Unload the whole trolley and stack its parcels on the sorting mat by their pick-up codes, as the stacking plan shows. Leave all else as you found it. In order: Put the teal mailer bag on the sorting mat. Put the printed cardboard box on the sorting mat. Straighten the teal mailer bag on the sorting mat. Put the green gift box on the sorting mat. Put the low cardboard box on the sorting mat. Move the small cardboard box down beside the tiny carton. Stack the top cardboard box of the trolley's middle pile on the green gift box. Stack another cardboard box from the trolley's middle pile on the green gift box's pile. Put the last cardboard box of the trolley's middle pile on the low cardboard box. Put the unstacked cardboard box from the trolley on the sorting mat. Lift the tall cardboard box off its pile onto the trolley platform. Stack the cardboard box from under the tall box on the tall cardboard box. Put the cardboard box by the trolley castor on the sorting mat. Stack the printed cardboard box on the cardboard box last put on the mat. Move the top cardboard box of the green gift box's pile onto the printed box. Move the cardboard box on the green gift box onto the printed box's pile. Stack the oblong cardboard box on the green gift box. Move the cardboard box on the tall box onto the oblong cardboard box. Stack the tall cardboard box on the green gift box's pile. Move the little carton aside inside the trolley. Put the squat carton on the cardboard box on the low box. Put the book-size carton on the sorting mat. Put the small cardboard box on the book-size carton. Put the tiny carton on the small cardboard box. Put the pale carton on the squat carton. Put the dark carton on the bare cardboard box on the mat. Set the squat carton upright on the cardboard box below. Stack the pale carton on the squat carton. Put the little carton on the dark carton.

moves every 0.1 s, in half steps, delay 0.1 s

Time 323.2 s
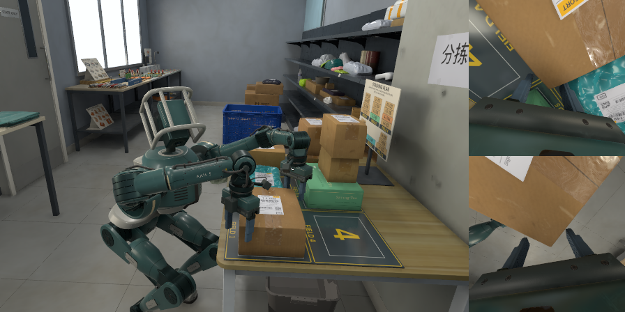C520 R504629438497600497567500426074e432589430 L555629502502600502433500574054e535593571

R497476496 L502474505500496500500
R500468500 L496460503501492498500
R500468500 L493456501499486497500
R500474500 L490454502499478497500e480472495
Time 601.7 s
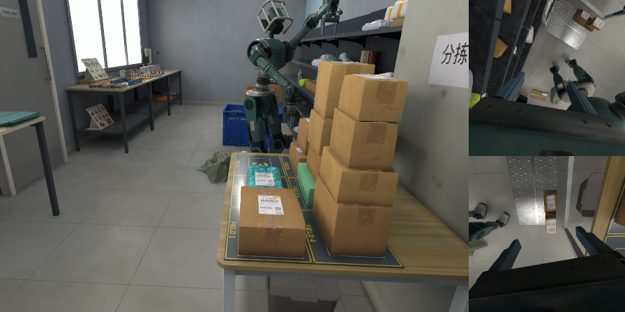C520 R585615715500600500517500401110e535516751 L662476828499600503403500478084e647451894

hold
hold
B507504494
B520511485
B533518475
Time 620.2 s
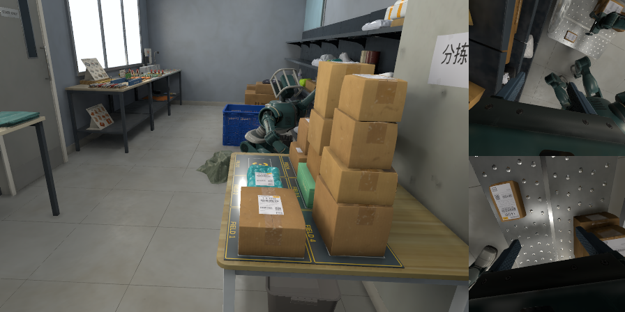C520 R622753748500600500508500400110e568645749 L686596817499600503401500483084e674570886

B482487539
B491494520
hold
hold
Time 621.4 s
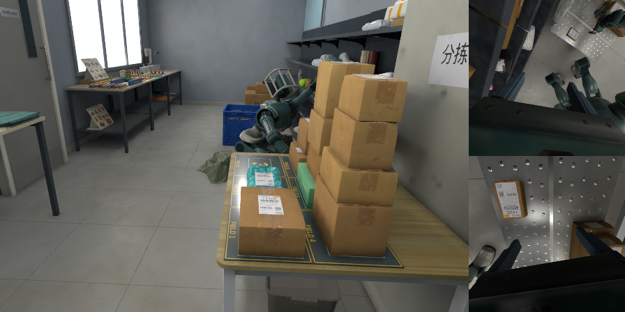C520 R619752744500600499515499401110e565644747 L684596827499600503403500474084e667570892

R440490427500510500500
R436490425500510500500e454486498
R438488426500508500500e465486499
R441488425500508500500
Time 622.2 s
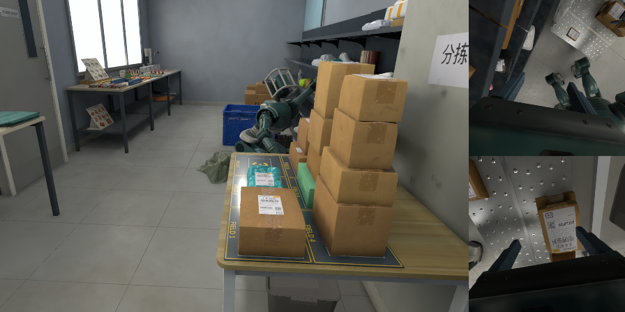C520 R594747712500600500501500400110e550641747 L684596827499600503403500474084e667570892

R476496471498502499500
R487498485498502499500
hold
hold
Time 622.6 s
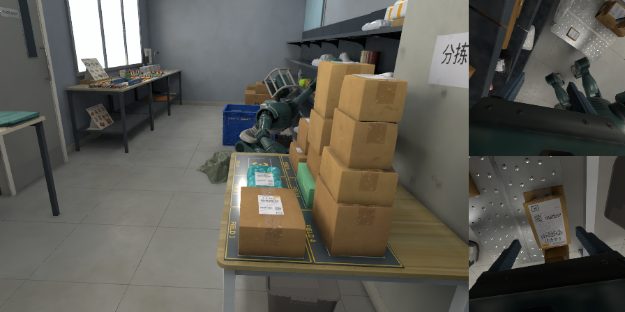C520 R590746709500600499500499400110e549641747 L684596827499600503403500474084e667570892

R500514496500498500500
R501530494500496500500
R499538493500494500500
R499534493500494500500
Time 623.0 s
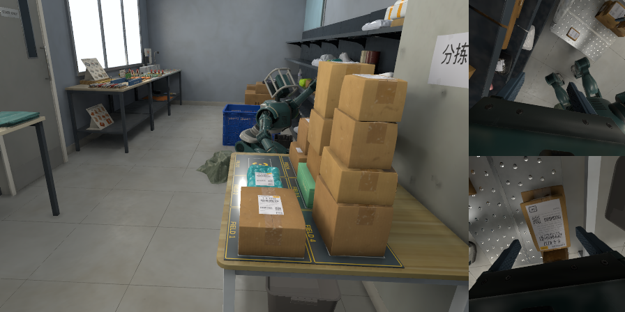C520 R590751707500600500503500400110e552645748 L684596827499600503403500474084e667570892

R500520496
R501506498
hold
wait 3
R501500498
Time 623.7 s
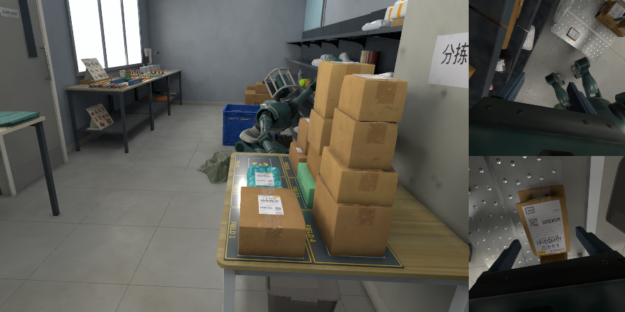C520 R590754707500600500504500400110e554647748 L684596827499600503403500474084e667570892

hold
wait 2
R500502500
R502506501
R502510501
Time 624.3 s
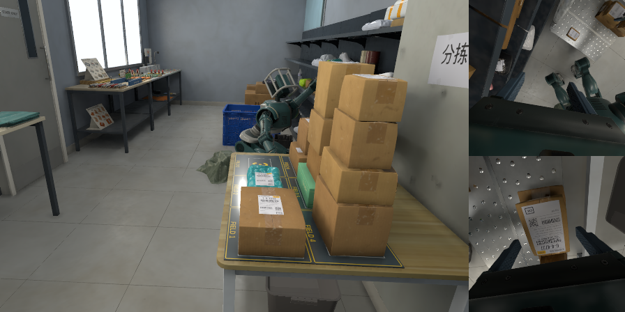C520 R590754707500600500504500400110e554647748 L684596827499600503403500474084e667570892

R502512501
R502512501
R500512500
R500510500
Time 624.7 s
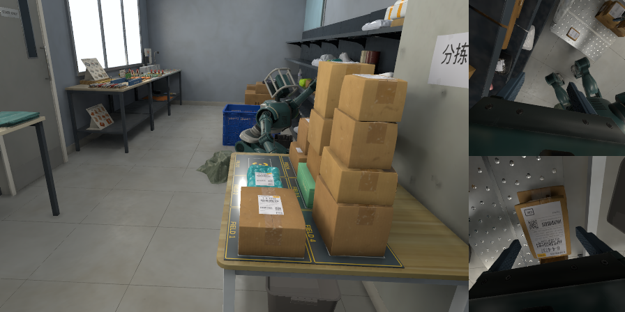C520 R590757707500600500504500400110e556649749 L684596827499600503403500474084e667570892

R502510501
R502512501
R500512500
R498510499
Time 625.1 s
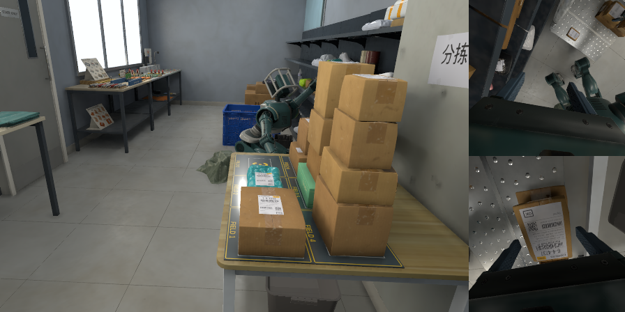C520 R591759707500600500504500400110e557651749 L684596827499600503403500474084e667570892

R501510498
R502512501
R500512500
R499512497
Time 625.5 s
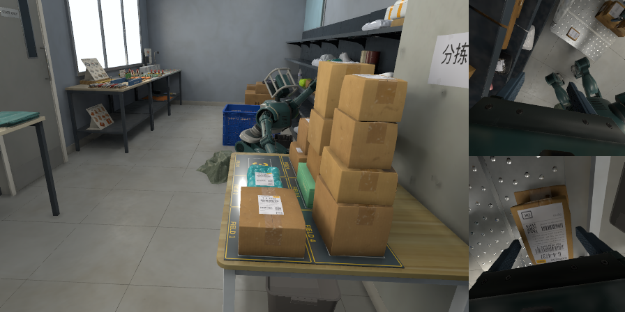C520 R591762707500600500504500400110e559653750 L684596827499600503403500474084e667570892

R500512500
R500512500
R500510500
R500510500
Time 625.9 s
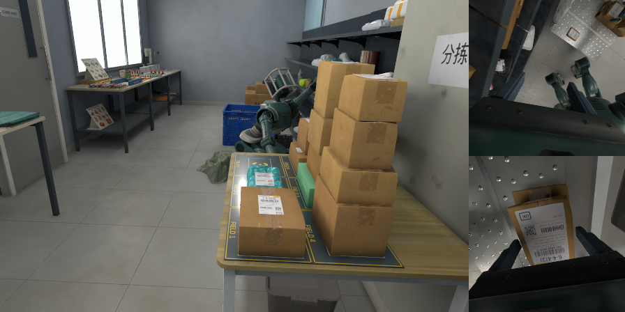C520 R591764707500600500504500400110e560655750 L684596827499600503403500474084e667570892

R500512500
R500512500
R500510500
R501510498
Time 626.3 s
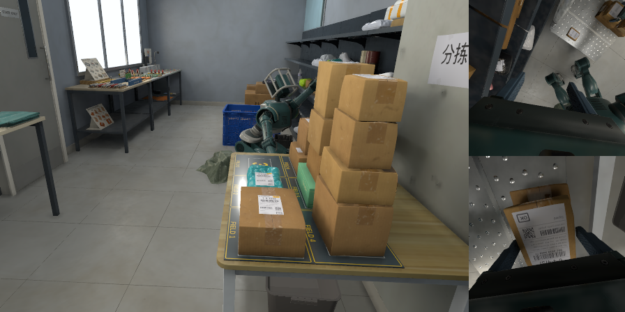C520 R591767707500600500504500400110e561658752 L684596827499600503403500474084e667570892

R501512498
R502512501
R500510500
R500510500
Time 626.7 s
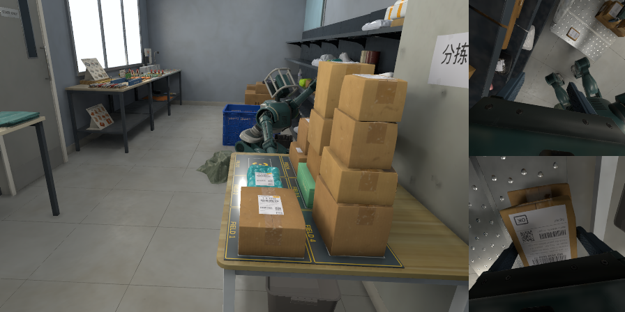C520 R591769707500600500504500400110e563661753 L684596827499600503403500474084e667570892

hold
R500502500
hold
hold
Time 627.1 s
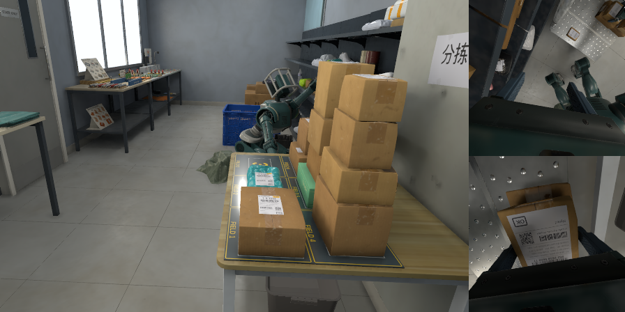C520 R591770707500600500504500400110e564662753 L684596827499600503403500474084e667570892

R500500500500500500493
hold
R500500500500500500493
R500500500500500500493
hold
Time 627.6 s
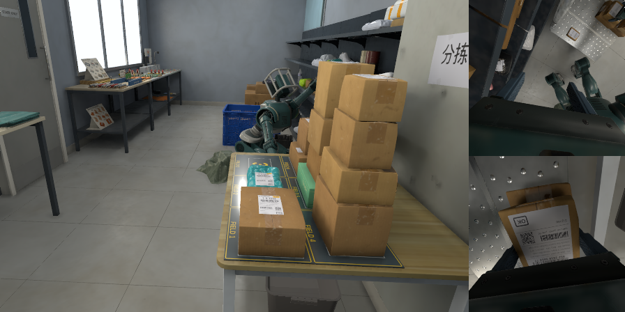C520 R591770707500600500504500400101e564662753 L684596827499600503403500474084e667570892

hold
R500498500500500500493
R500492500500500500504e499486493
R501482498
R502462496
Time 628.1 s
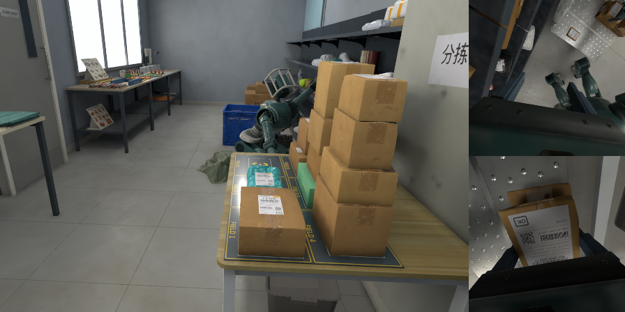C520 R591769707500600500504500400101e564661753 L684596827499600503403500474084e667570892

R504444497
R504422495500498500500
R507408495
R511402492502498501500e467434486
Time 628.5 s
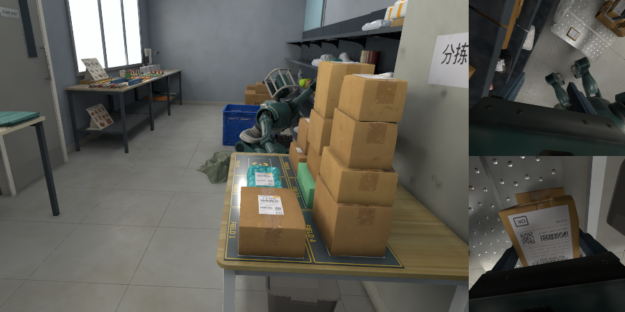C520 R592756706500600499505499400101e558650749 L684596827499600503403500474084e667570892

R513398491
R512398493500498500500
R512398493500498500500
R513398491500496500500
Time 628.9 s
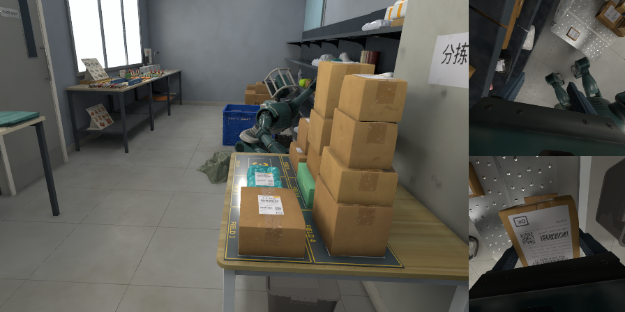C520 R594733704500600499506499400101e549637747 L684596827499600503403500474084e667570892

R514398489
R514398489500498500500
R513400491
R513398491500498500500e491474500
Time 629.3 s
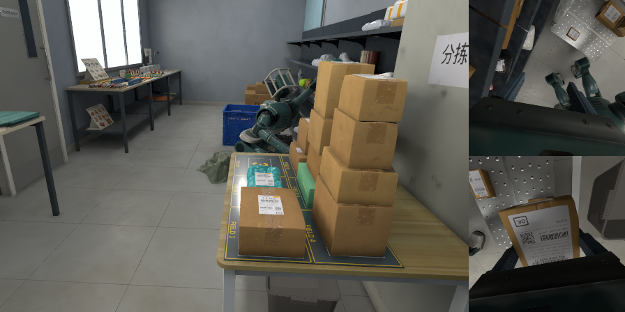C520 R597711702500600499508499400101e543631747 L684596827499600503403500474084e667570892

R512398488500496500500e502474501
R514398489e504476500
R513398491500498500500e507478499
R513396491500496500500
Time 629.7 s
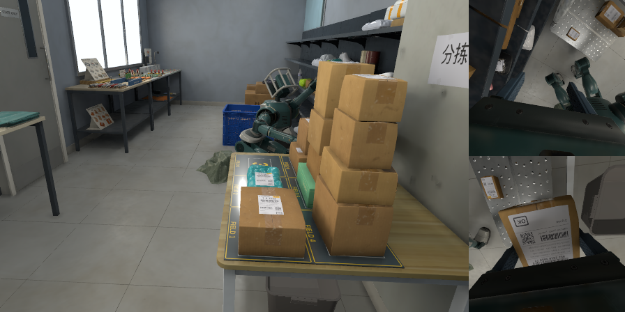C520 R600686699500600499510499400101e542624748 L684596827499600503403500474084e667570892

R514396489
R512400488
R511398490500498500500
R513400491500496500500
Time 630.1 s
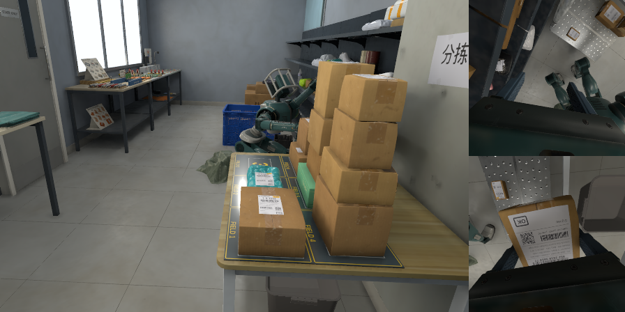C520 R603663697500600500512500401101e547619747 L684596827499600503403500474084e667570892

R513402491e538456500
R511408490499498502500e541456502
R511420492
R510442494
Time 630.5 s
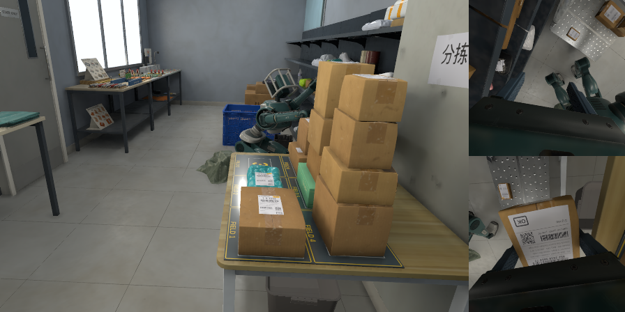C520 R606644695500600500513500401101e556611747 L684596827499600503403500474084e667570892

R504462495
R501482498
hold
hold
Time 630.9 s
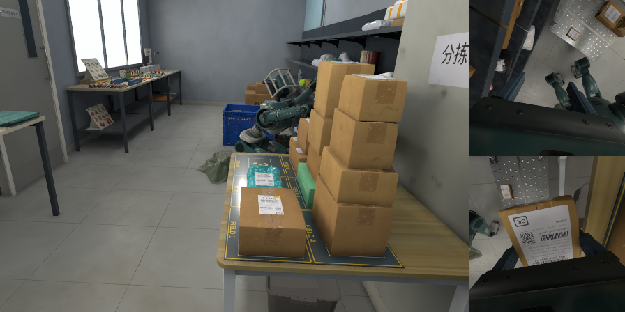C520 R607639695500600500513500401101e559608748 L684596827499600503403500474084e667570892

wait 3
R500494500 L500494500
R500486500e499484502 L500486500e500488500
R500474500e497472501 L500478500e501474503
R500466500e498466499 L499470502e501466503
